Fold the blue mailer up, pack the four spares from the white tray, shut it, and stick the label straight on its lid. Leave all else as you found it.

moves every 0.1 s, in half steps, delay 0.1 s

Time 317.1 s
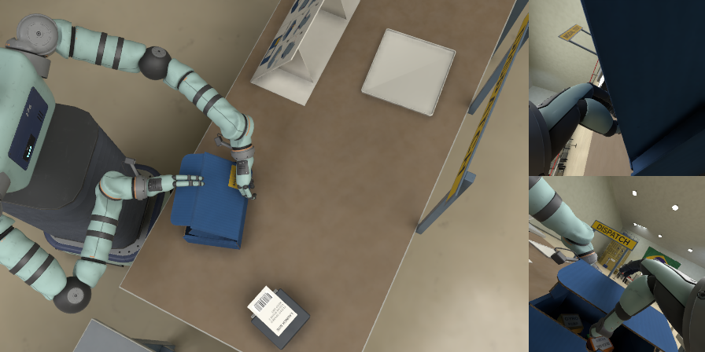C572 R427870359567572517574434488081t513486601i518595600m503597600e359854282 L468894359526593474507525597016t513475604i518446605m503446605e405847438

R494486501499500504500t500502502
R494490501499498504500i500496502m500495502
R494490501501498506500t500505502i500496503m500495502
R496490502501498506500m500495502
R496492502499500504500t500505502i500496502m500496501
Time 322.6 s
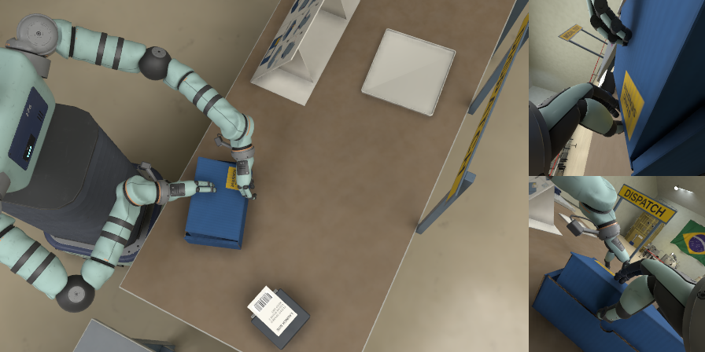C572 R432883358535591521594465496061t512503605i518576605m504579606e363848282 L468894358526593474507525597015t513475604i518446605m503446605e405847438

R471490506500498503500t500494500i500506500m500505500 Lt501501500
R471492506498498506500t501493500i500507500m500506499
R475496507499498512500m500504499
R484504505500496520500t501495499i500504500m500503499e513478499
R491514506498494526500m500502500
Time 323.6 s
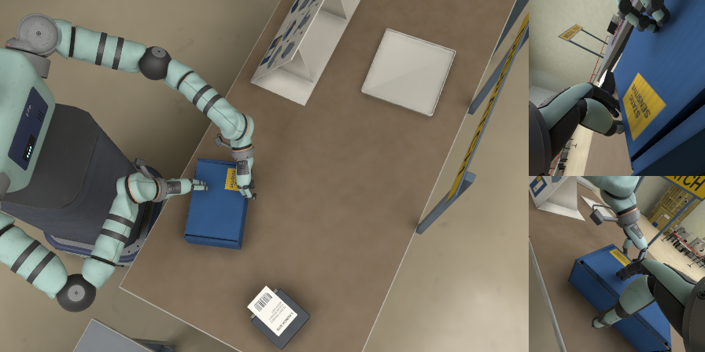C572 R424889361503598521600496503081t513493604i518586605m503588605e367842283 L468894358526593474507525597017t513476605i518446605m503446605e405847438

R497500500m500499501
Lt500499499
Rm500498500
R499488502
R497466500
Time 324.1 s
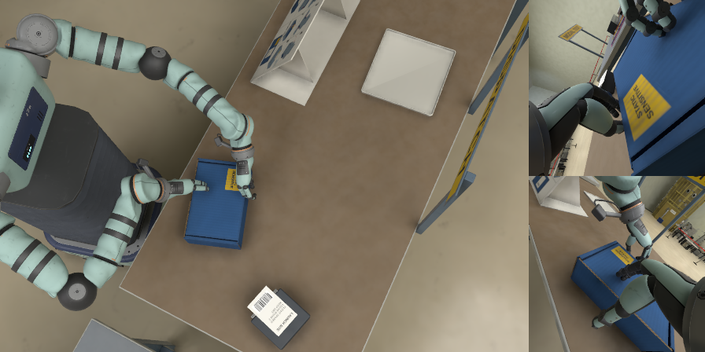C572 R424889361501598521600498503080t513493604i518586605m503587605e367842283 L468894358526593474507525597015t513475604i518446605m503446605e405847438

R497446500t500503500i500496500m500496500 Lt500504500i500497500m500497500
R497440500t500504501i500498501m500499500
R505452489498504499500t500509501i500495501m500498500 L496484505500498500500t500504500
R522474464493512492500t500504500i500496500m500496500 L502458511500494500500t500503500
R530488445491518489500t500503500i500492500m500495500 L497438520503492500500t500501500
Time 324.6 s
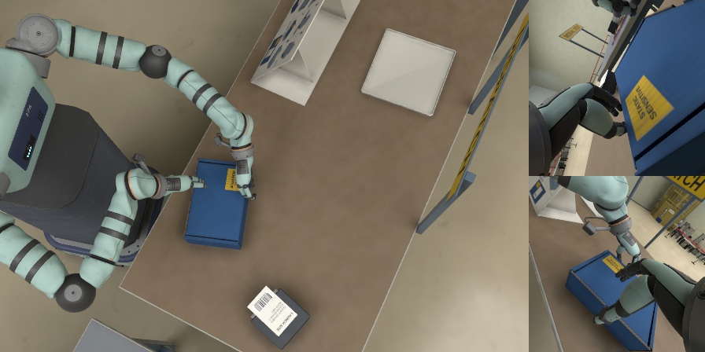C572 R426877357505598519600495499069t513500605i518580606m503583605e368834281 L469890360527593475505525597022t513479604i518443605m503444605e406846441

R532494439489520487500t500501499i500499499m500495500e491490486 L482430531508492503500
R533496438489522487500t500503500i500496500m500492500 L468436541514494508500t500499500
R534494440489522487500t500503500m500495500 L459448547522492511500
R534494440489522487500t500508500i500492500m500492500 L452460552525490513500
R532496439488520486500t500509500i500492500m500495500 L451464553525490513500
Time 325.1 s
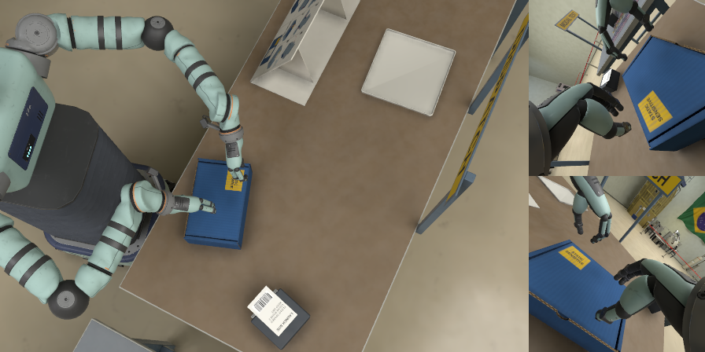C572 R436876339518598507597483480057t513504605i517574606m503574605e365833277 L460875371522597491496510599022t513478604i518443605m503444605e408833457

R532496439488520486500t500510500i500491500m500491500 L461470543521494513500
R534496440489522487500t500503500i500497500m500495500 L481484523512498507500
R534496440491522486500t500506500i500495500m500495500 L494494505
R534496440489520487500t500503500i500494500m500495500e500500500
R534494440489520487500t500503500i500493500m500495500e503498502
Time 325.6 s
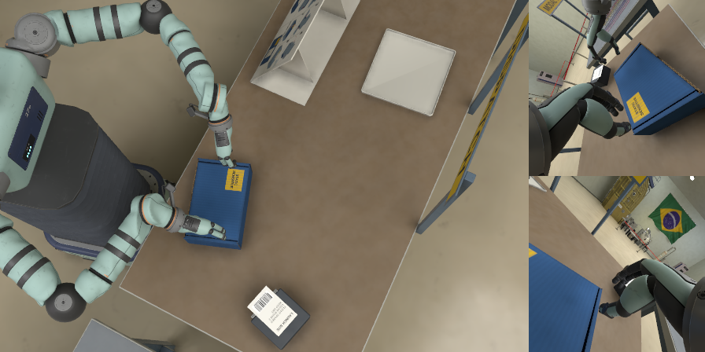C572 R446876322530595492588470464038t513514605i517564606m503565605e364834276 L455872377518598502493500600022t513478604i518443605m503444605e409827461

R534494440489520485500t500504500m500495500e504504505
R532496439488520486500t500501500m500499500e504508508
R534496440489522487500t500506499i500496499m500498499e507506510
R534496440489522487500t500503500i500500499m500499500
R534494440488520486500
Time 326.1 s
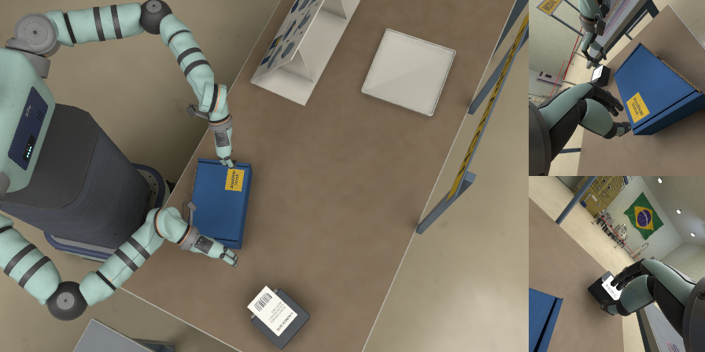C572 R456875304538589476575455452028t513519604i517557605m504560605e365835278 L455872377517598502493500600022t513478604i518443605m503444605e409827461

R534494440488520486500
R532496442491520486500
R527496453491516489500
R511496478495508494500
R500496497
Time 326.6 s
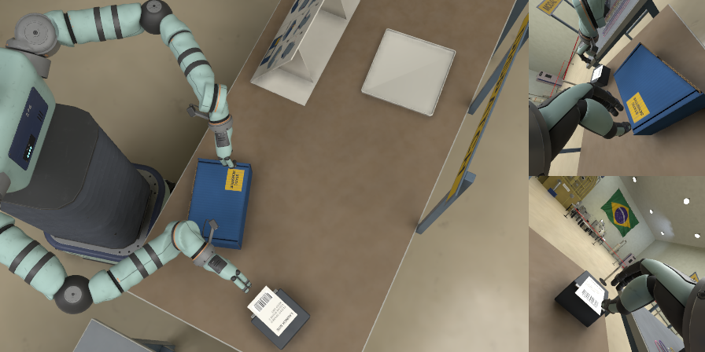C572 R464875290542583463562444445028t513519605i517559605m504560605e367837281 L455872377517598502493500600022t513478604i518443605m503444605e409827461

hold
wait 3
L498496499
hold
hold
R509522491500502500500
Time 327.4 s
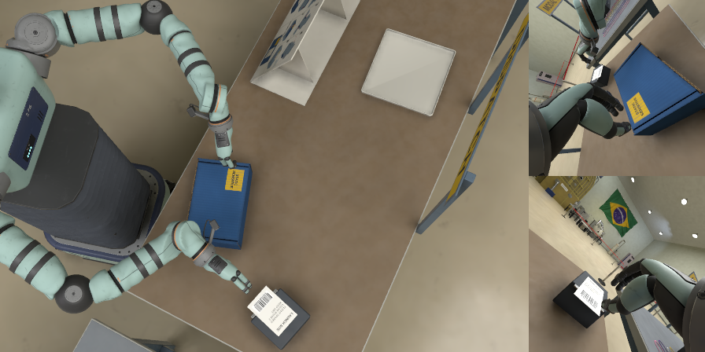C572 R464875291542583463562444445028t513519605i517559605m504560605e367837281 L455872377517598502493500600022t513478604i518443605m503444605e409827461

R520550483e518514530
R523558482500502500500e520516537
R523552482500504500500e518520540
R520540483e516516536
R516524485
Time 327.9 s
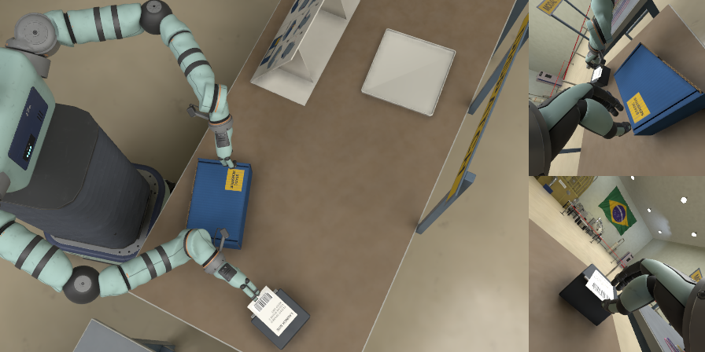C572 R470888286541583462561444444028t513519605i517559605m504560605e372841290 L455872377517598502493500600022t513478604i518443605m503444605e409827461

R513514485
R512510487
R506504492
hold
R498496499
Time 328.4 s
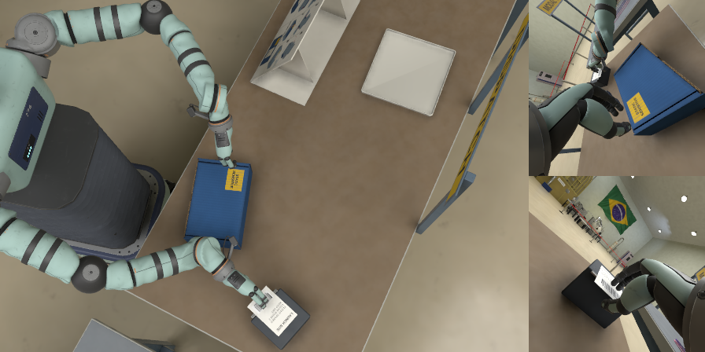C572 R474892283541583462561444444028t513519605i517559605m504560605e373842294 L455872377517598502493500600022t513478604i518443605m503444605e409827461

Rt500504500i500499501m500497500
Rt500506500i500496501m500495500
R496496502m500495500
Rt500505500i500493500m500495500
Rt500505500i500493500m500495500
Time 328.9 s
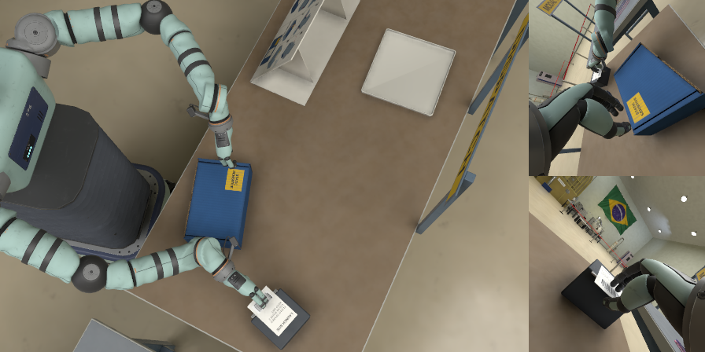C572 R474892283541583462561444444019t513524605i517556606m504555605e374842294 L455872377517598502493500600022t513478604i518443605m503444605e409827461

Rt500505500i500493500m500495500
Rt499505500i500492500m500499500
Rt500503499i500496499m500498499
Rt500507498i500495498m500497499
Rt500509497i500494497m500497499
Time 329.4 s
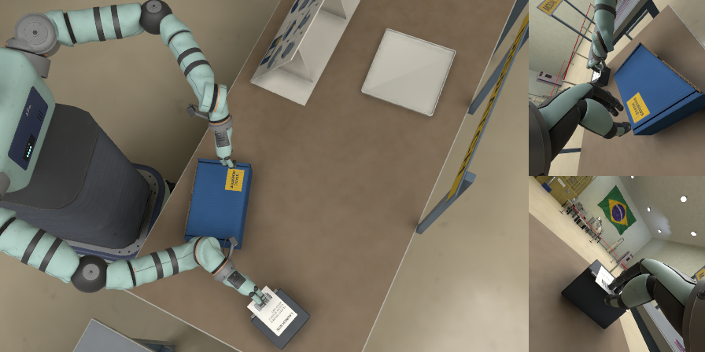C572 R474892283541583462561444444011t513527605i518550607m504552605e374842294 L455872377517598502493500600022t513478604i518443605m503444605e409827461

hold
Rt501507498
hold
Ri499494498
hold
R498498499
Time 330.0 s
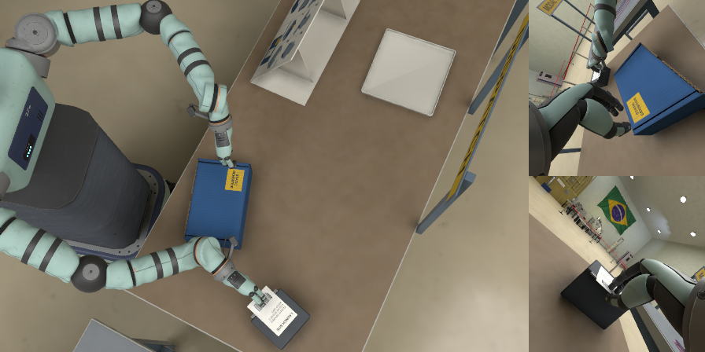C572 R474892283541583461561444444008t513530604i518549606m503551605e374842294 L455872377517598502493500600022t513478604i518443605m503444605e409827461

R500484497
R501468496
R505456494t501507498i500495498m500498499
R506452492m500498499
R509448487t500504499i500496499 L497496500
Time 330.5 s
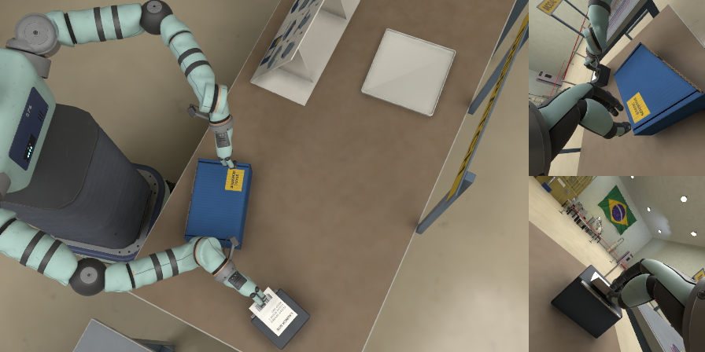C572 R476884281541583462561444444000t514534603i517545604m504548604e374839291 L455872377517598502493500600022t513478604i518443605m503444605e409827461

R517444483
R524442478
R527440473t500504499m500499500e520464520
R527432473i500496499e521460523
R520426483501498498500
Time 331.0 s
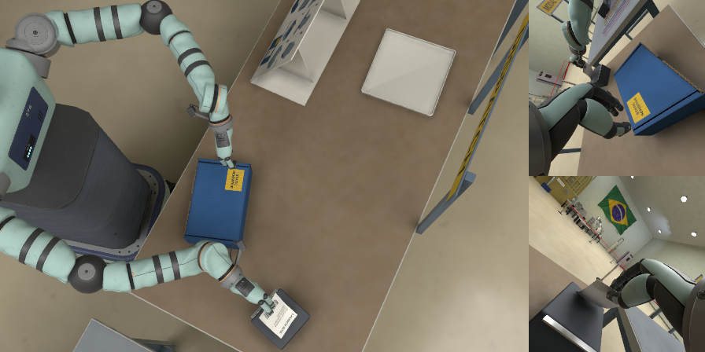C572 R483868274541583462561444444000t513535603i517544605m503548604e377829293 L456872377517598502493500600022t513478604i518443605m503444605e409827461

R491450526500490497500m500498500
R460482572498482496500t500505498
R444496590498478496500i500496498m500498499
R440500595498476496500i500495498m500498499e473506463
R442500596498476496500e480506473
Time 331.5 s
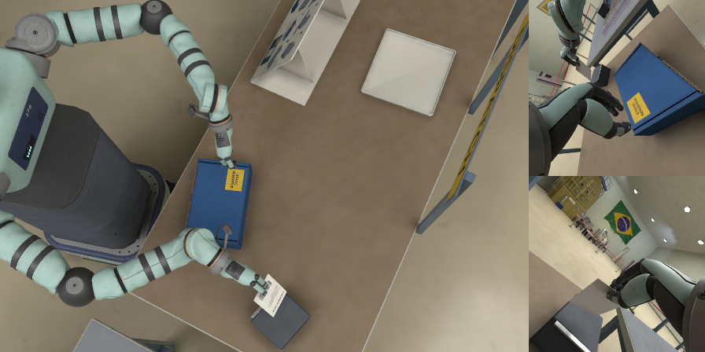C572 R475862292549581468567441455000t513535603i518543605m503547604e371828282 L455872377517598502493500600022t513478604i518443605m503444605e409827461

R445502596498478496500e485510484
R445500596498478496500m500498499e490514490
R445500596500476497500e494514495
R445502596500476497500e497516500
R445498596499476494500e500516507
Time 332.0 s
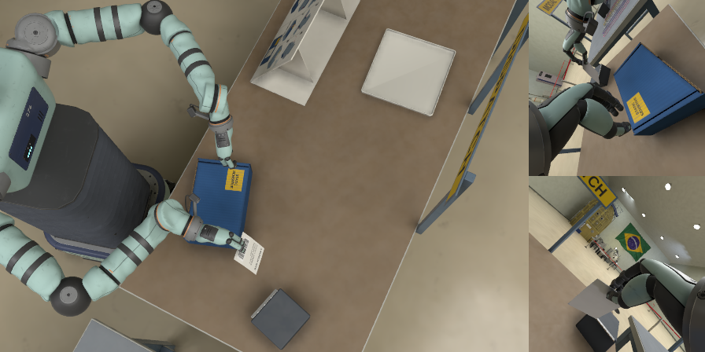C572 R461862318558579478573438472000t513535603i518543605m503546604e368831279 L455872377517598502493500600022t513478604i518443605m503444605e409827461

R444500598499476494500e503518512
R444500598500478497500e507518518
R445500596498478496500e510518520
R450500589498478496500e512518521
R468500554500486497500
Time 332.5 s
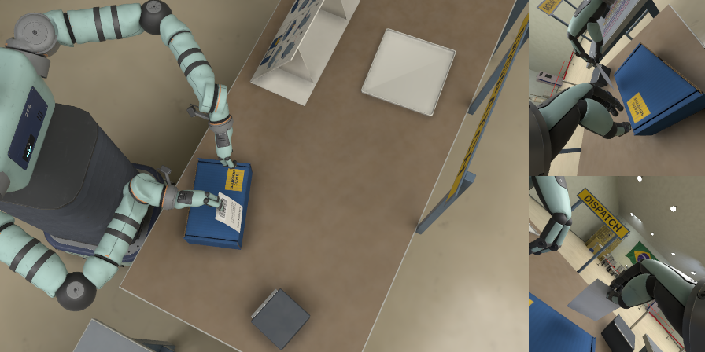C572 R447863345565576490575435489000t513535603i518543605m503546604e369836284 L455872377517598502493500600022t513478604i518443605m503444605e409827461

R488498516
Rt500505499i499496499m500497499
hold
hold
hold
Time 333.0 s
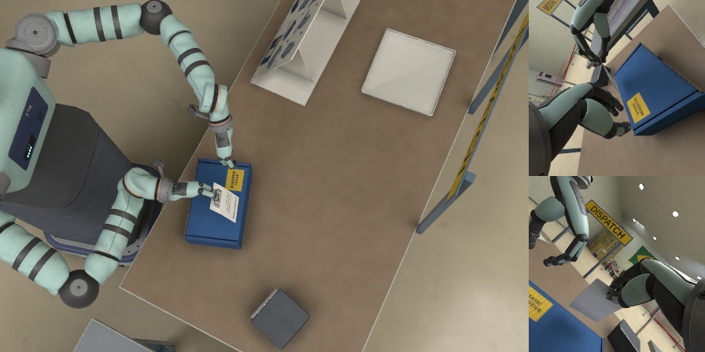C572 R446863347565575491575434490000t513534604i518543605m503545604e370837284 L455872377517598502493500600022t513478604i518443605m503444605e409827461

R497506500511508495500
R496516502519514491500
R494524501516512492500
R492528501511508495500 L498498493
R480526503e492520504 L498506462499504502500
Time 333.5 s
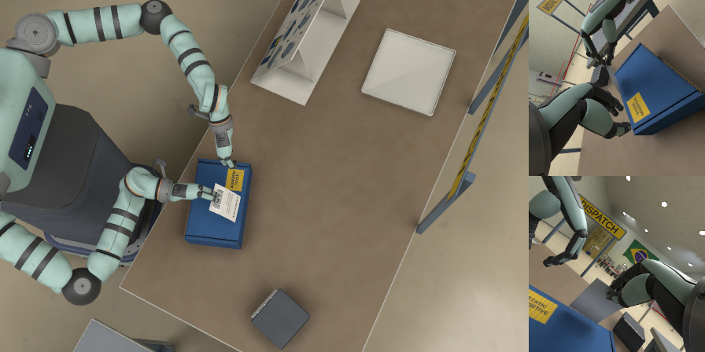C572 R445868347568573494570433476000t513534604i518543605m503545604e368846287 L456872376517598502493500600022t513478604i518443605m503444605e409827460

R469524505501500498500e488516499 L499514427499510504500
R466526502e487520498 L499516410500512503500
R467530501 L497518409499510502500
R472532502 L496524418499508502500
R475530504 L495528429500508500500
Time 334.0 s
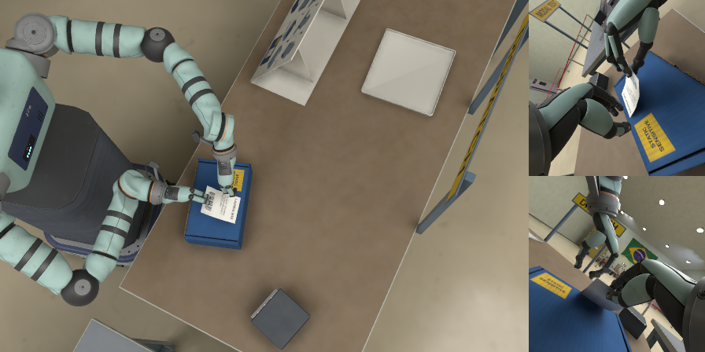C572 R437877348569572495569432476000t513534604i518543605m503545604e364852287 L456878354514599500502500600022t513478604i518443605m503444605e410831437

R478532503t500506498i500495498m501497499 L495534446
R482530504e493512502 L494536464
R490516503 L494522481
L496506495
L498498503500500500500
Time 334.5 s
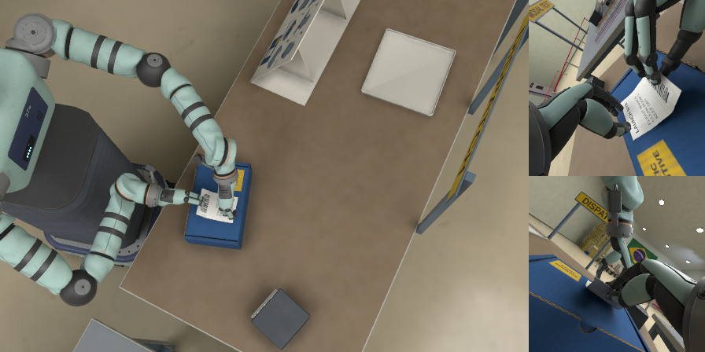C572 R434883348569572495570432476000t513534604i518543605m504545604e362855287 L455885345514599500504500600022t513478604i518443605m503444605e407834426

L498496503
hold
R497496500
R497498498500496500500
R496498495500492500500
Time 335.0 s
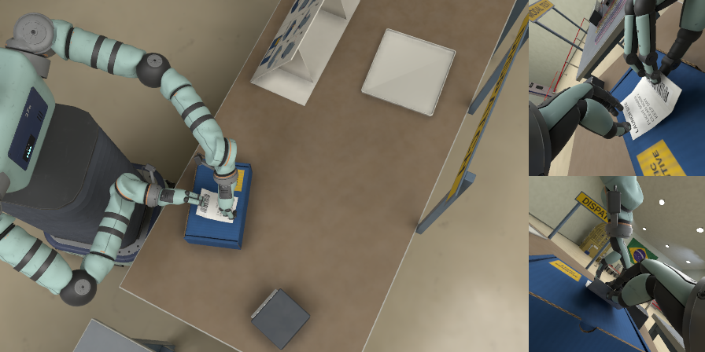C572 R433883348569573496570432477000t514534604i518543605m504545604e362854286 L455885345514599500504500600022t513478604i518443605m503444605e407834426

R498496493500490500500
R498496493500488500500
hold
hold
hold
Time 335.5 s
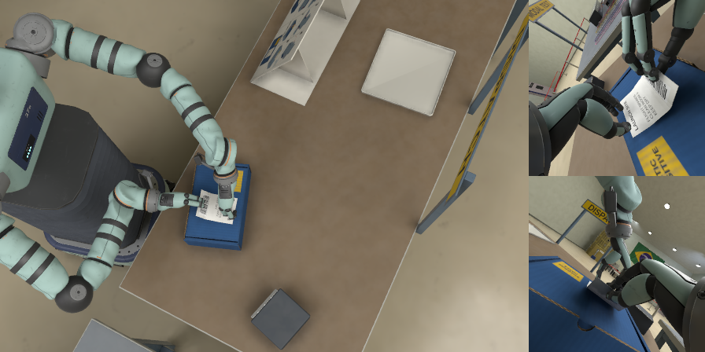C572 R433883347569573500571432482000t514534604i518543605m504544604e361851283 L455885345514599500504500600022t513478604i518443605m503444605e407834426

L501484526
L505472548
R504490501 L505470558e512486555
R511484498 L504472555
R515480496 L502482534
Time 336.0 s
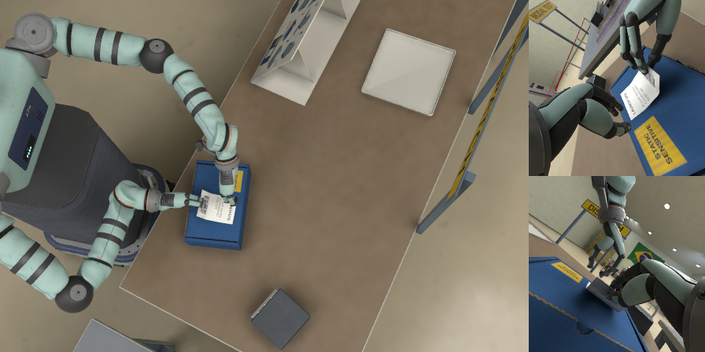C572 R435882347569573500571432482000t514534604i518543605m504544604e362850282 L457880356514599500504500600022t513478604i518443605m503444605e410832438

R517480497 L500492510
R517482497
R515482496e512480501
R514480498
R514480501
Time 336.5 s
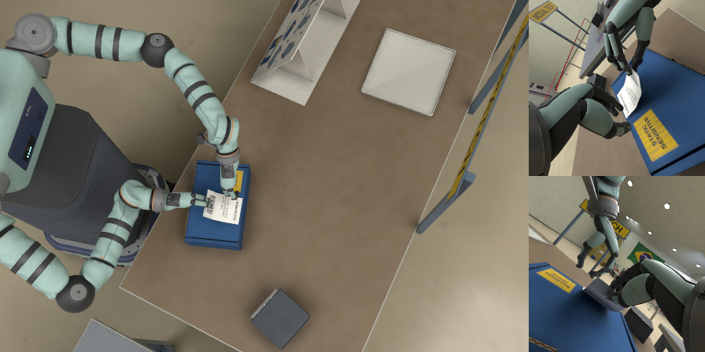C572 R440877346569573500571433482000t513535604i518543605m504544604e364846282 L457879357514599500504500600022t513478604i518443605m503444605e410831439

R514480501
R513484499
R508488499
hold
hold
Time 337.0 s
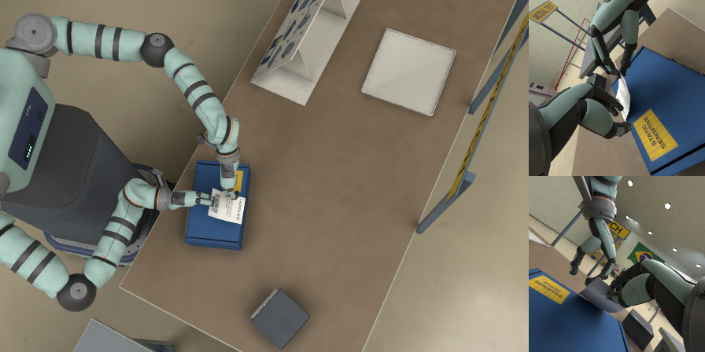C572 R443874346569573500572433482000t513535604i518543605m504544604e366844283 L457879358514599500504500600022t513478604i518443605m503444605e410831439

hold
R500480500
R501464498
R501460498e508476496
R502462501e508476496
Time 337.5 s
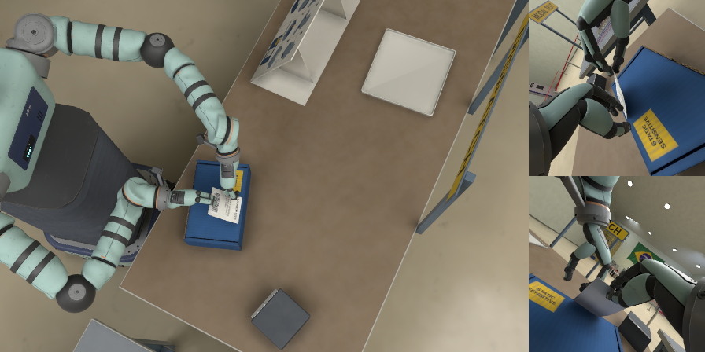C572 R443869345569573500571432482000t513535604i518543605m504544604e366841282 L457879358514599500504500600022t513478604i518443605m503444605e410831439

R502474501
hold
hold
hold
R502504507495498494500
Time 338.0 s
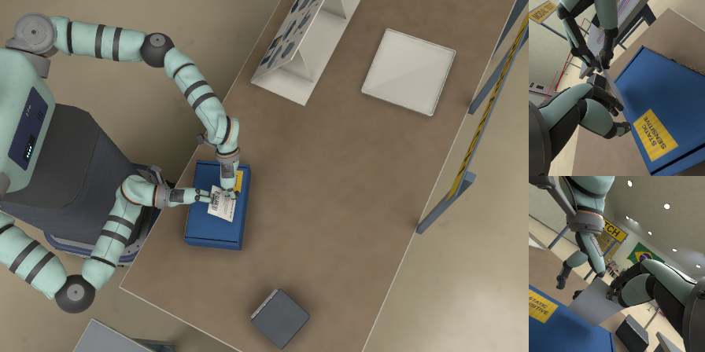C572 R444866345569573500571433482000t513535604i518543605m504544604e367839282 L457879358514599500504500600022t513478604i518443605m503444605e410831439

R506510512491496489500
R495516511493496492500
R478522506
R469526505
R465530504e490522500 L495498496
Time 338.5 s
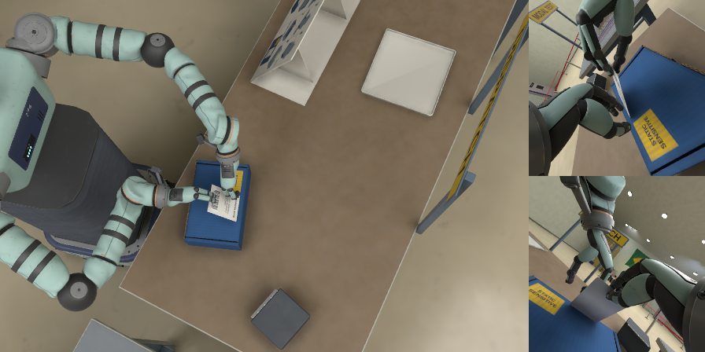C572 R441872347572569499568428487000t513535604i518543605m504544604e366844283 L457879358514599500504500600022t513478604i518443605m503444605e410831439

R466534502e489522502 L490502470
R470536503e488526503 L485508442500498500500
R473538503e489524505 L488520442
R476536502 L492530457
R486518502 L494520478
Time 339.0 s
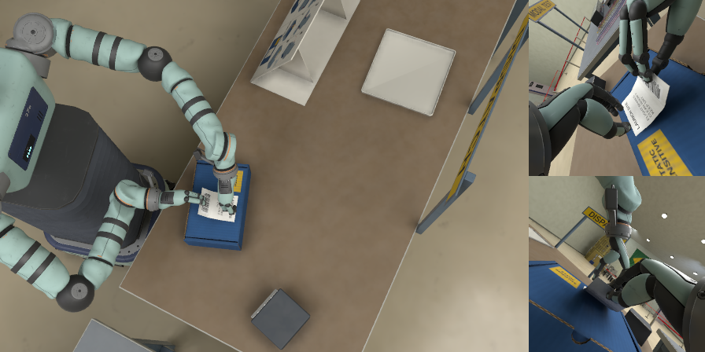C572 R434882348572569499568428486000t513535604i518543605m504544604e362850283 L455884346513599500503499600022t513478604i518443605m503444605e408833427

hold
hold
Rt501506498
hold
hold
L498496503
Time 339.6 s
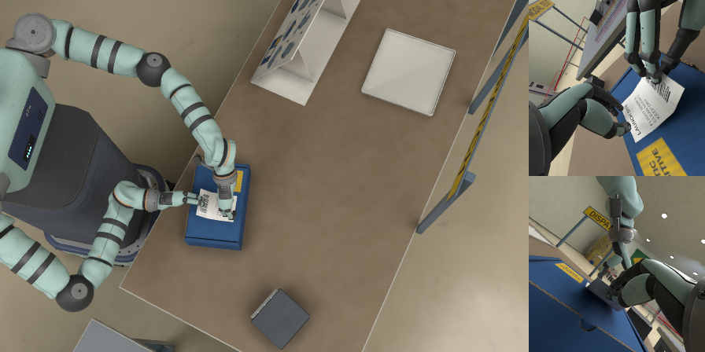C572 R433883348572569499568428486000t514534604i518543605m504544604e362851283 L454885345514599500503500600022t513478604i518443605m503444605e408834426

hold
hold
hold
L493504502
L492512501
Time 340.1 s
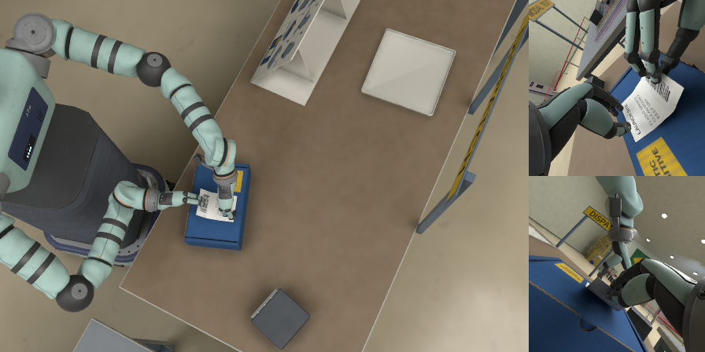C572 R433883348572569499568428486000t514534604i518543605m504544604e362851283 L454886345514599500503500600022t513478604i518443605m503444605e408834426

L492516501
L492514501
L493506502
R499498502
L498504503
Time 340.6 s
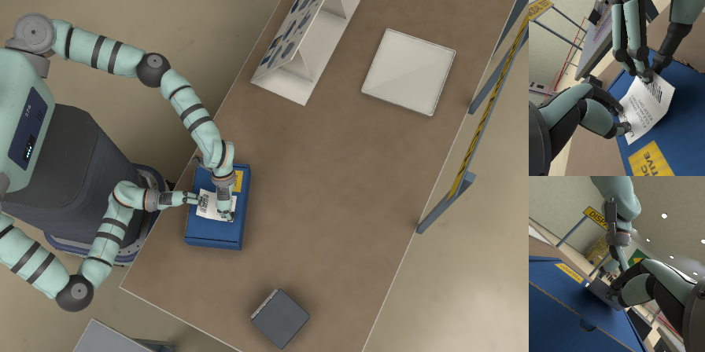C572 R433883348572569499568428486000t514534604i518543605m504544604e362851283 L453889345514599499503500600022t513478604i517444605m503444605e407836427

hold
Rt501505499i499496499 Li501499501
Rt500502500i500499500m500499500
Rt500499500i500501500m500501500
Rt500499500i500501500m500502500 Li501498501
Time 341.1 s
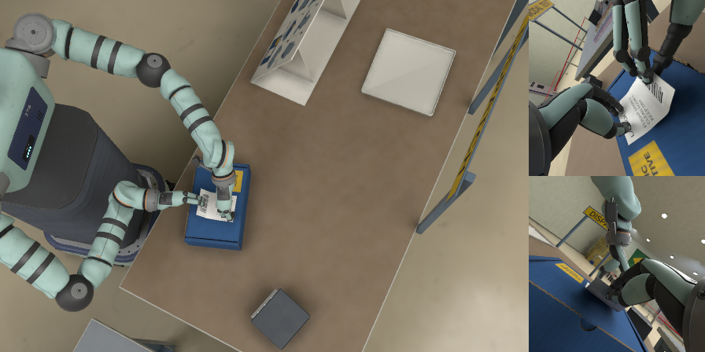C572 R433883348572569499568428486000t514534604i518544606m504545604e362851283 L453889345514599499503500600021t513478604i518444605m503444605e407836427

Rt500498500i500502500m500502500
Rt500497500i500503500m500503500
Rt500493500i500508500m500506501
Rt499490500i500509500m500507501 Li501497501
Rt499490500
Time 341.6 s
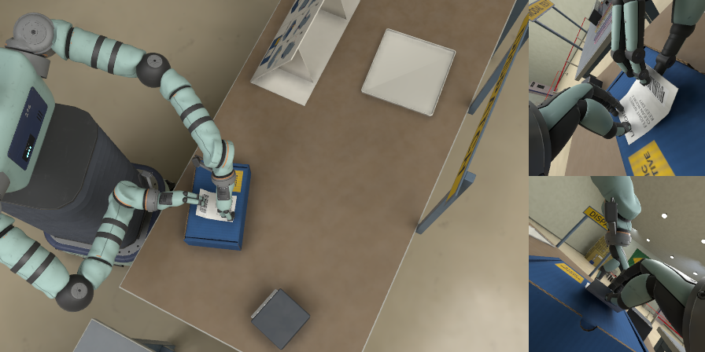C572 R433883348572569499568428486011t514528604i518551605m504551605e362851283 L453889345514599499503500600021t513478604i518444605m503444605e407836427

Rt499492499
Rm499502500
Rt499497500
R497496500
R484496501t499500501 Li500496501
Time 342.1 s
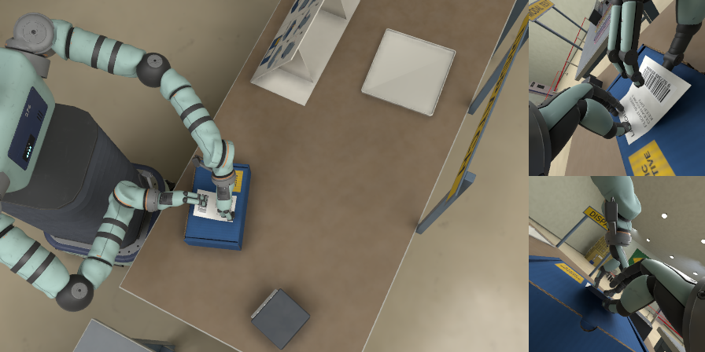C572 R433883348572569499568428486022t513520604i518554605m503555605e362851283 L453889345514599499503500600022t513478604i518444605m503444605e407836427

R473496500t499501500
R464496501t500502500
R464496498499500502500e489504492 L496504502i500496500
R473490480496498512500t501502500e492478474 L484506505
R479486460494496525500i500501500m500501500e490452456 L471506506
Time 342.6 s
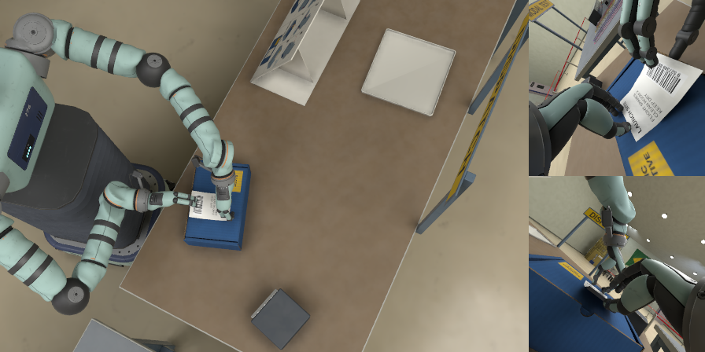C572 R425882346570572498571431488020t512522604i518554605m503555605e358851279 L452889345514599499503500600022t513478604i517442605m503444605e407836428

R482480447492494531500e485432447 L461506506
R484476441492492529500t501498500i500504500m500503500e480418443 L458504507
R490474443495488521500 L461504506i501499501
R495476446497486515500t500497500m500503500 L461506506
R498478452499488509500t500496500i500503500m500504500 L461506506
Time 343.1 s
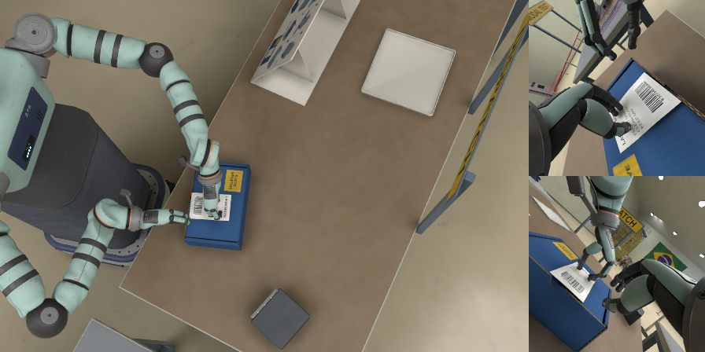C572 R421877331552585499585448499025t513521604i518558605m503558605e351831265 L442889346514599499503501600023t512478604i517442605m503444605e409836436

R500480456499488504500t500497500 L458508507i501500501
R501480458500486503500t500496500i500504500m500504500 L460506508
R502478460500486503500t500498500 L461506506
R502480460499488504500t500495500i500505500m500505500 L461506506
R501482458498488503500t500498500i500502500m500502500e469454485 L462506507i501499500
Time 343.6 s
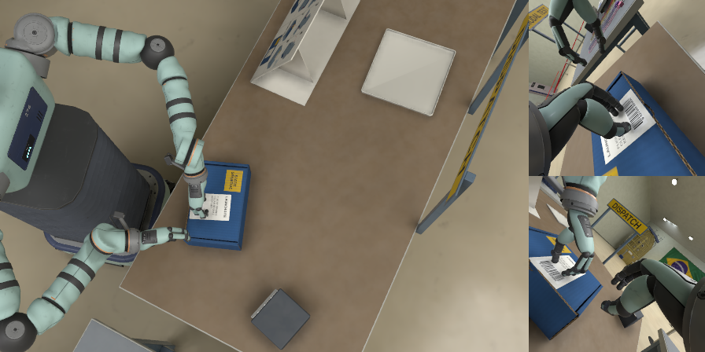C572 R422873319548587505587451510034t513516604i518563605m503563605e340818258 L432889347514599499503501600022t512478604i517444606m503444605e409836441

R501480458500486503500t500494500i500505500m500505500e467460488 L476506505
R503480462500488503500e468470489
R501488478499492502500 L495504504
hold
R499496502
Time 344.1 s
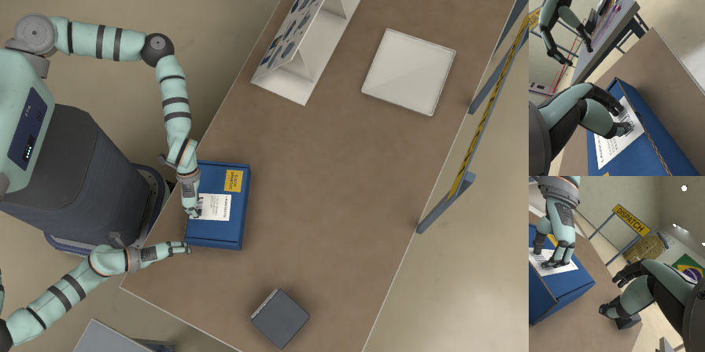C572 R422870311546588509586453518045t512511604i518568605m503568605e334811255 L429889348514599499503500600022t512478604i518444605m503444605e409837442

hold
L500504503
L513504502
L527502500i501498501
L534502500
L536502499
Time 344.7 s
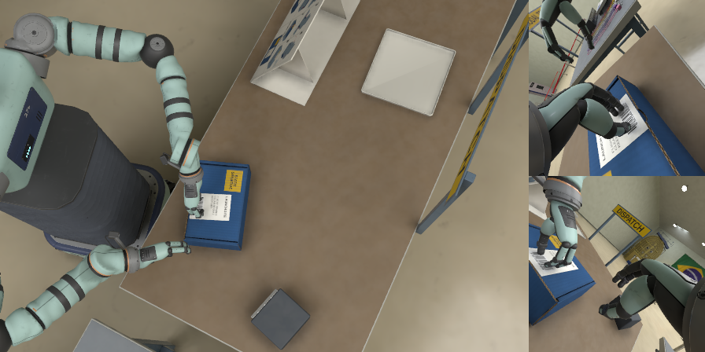C572 R422869311546588509586453518045t512511604i518568605m503568605e334811255 L433889347513599499503500600022t512478604i519444605m503444605e409837440

L536504499
L534504500i499497500
L534504500
L536502499
L534502500i499497501
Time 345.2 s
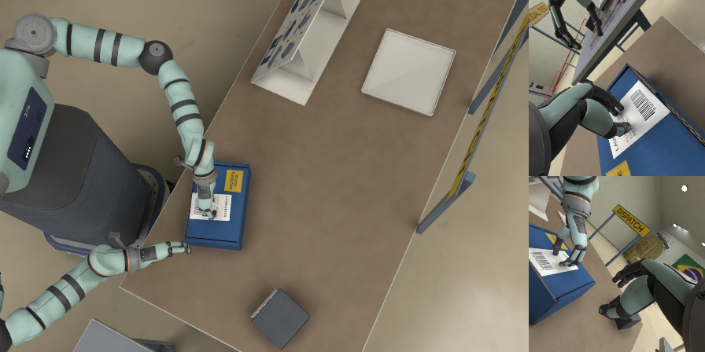C572 R422869311546588509586453518045t512511604i518568605m503568605e334811255 L442889346513599499503500600022t512478604i518444605m503444605e408837434

L532502501
L520502503i499498501
L508504503
hold
hold
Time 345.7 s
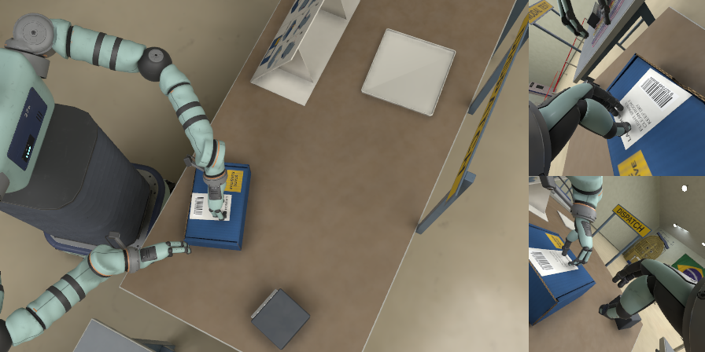C572 R422869311546588509586453518045t512511604i518568605m503568605e334811255 L447889345513599499504500600022t512478604i518443605m503444605e408837431

L498472513501496498500t500501500i499497500m500499500e508478516
L493442522501492498500t500503500i499495500m500497500
L489442532500490500500i500497500m500496500
L487460545500486500500i501499500
L486470549500486500500t500504500i501498500m500496500
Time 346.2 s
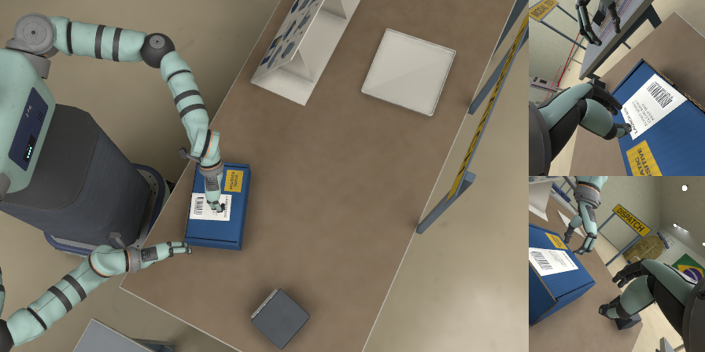C572 R422870311546588509586453518045t512511604i518568605m503568605e334811255 L446879352514599501495500600028t512481604i517439606m503440605e411829442

L486474549500486500500i501499500m500498500
L489476549500484500500t500505501i500496500m500495500
L489476549500484503500t500502501i500498500m500498500
L487474548500486503500t501505500i500495500m500495500
L487474548500486500500t501501500i500499500m500499500
